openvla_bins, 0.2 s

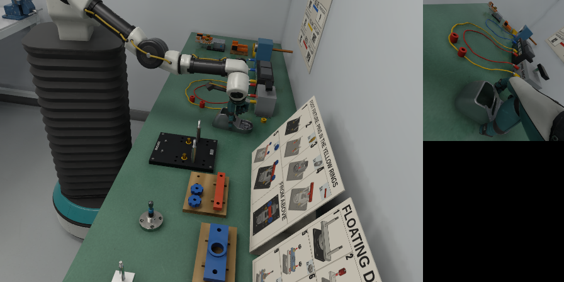R 86 -89 1250, -7 81 58, 24 -55 80, 81, tips 15 -2 124, 24 95 125, 6 95 125, -10 40 66, -21 39 60. Base. Camera 1511, 10 -80 -59

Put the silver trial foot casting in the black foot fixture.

128 128 128 128 128 128 197 128 132 128 128 124 128 128 125 128 128 128 128 128 128 128 128 128 128
